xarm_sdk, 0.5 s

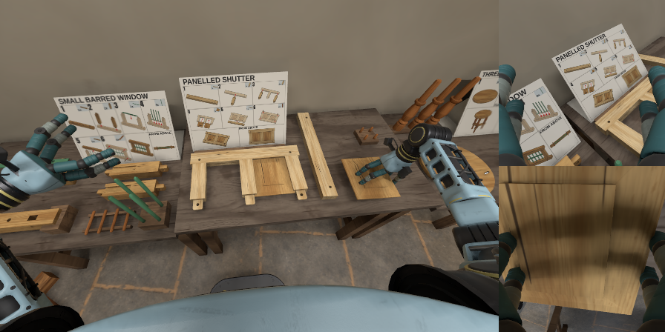R 439 -512 65, 1 11 -99, -3 -99 -11, 112, tips 19 -64 130, 19 64 130, -19 64 130, -19 -64 130. L 437 314 361, 80 -60 -7, -60 -76 -25, 112, tips 19 66 131, 19 -66 131, -19 -66 131, -19 66 131. Base. Camera 125 -9 676, 56 -5 -83, -10 -100 0
right.set_servo_cartesian([438.9, -512.3, 64.9, -173.5, -0.3, -1.6])
right.set_gripper_position(850)
right.move_thumb(18.7, -63.7, 129.8)
right.move_index(18.6, 64.4, 130.2)
right.move_middle(-18.6, 64.0, 130.3)
right.move_ring(-18.6, -64.4, 130.0)
left.set_servo_cartesian([437.0, 314.4, 361.4, -106.0, -74.7, -111.6])
left.set_gripper_position(850)
left.move_thumb(18.6, 66.1, 131.0)
left.move_index(18.6, -66.1, 131.0)
left.move_middle(-18.6, -66.1, 131.0)
left.move_ring(-18.6, 66.2, 131.0)
base.move(0.0, 0.0, 0.0)

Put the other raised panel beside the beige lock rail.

right.set_servo_cartesian([414.3, -405.6, 105.2, -173.4, -2.5, -1.6])
right.set_gripper_position(739)
right.move_thumb(18.6, -28.6, 132.8)
right.move_index(18.6, 14.3, 131.2)
right.move_middle(-18.6, 12.9, 130.4)
right.move_ring(-18.6, -12.2, 130.6)
left.set_servo_cartesian([436.3, 315.3, 361.2, -105.6, -74.7, -112.0])
base.move(-0.1, 0.0, 0.0)
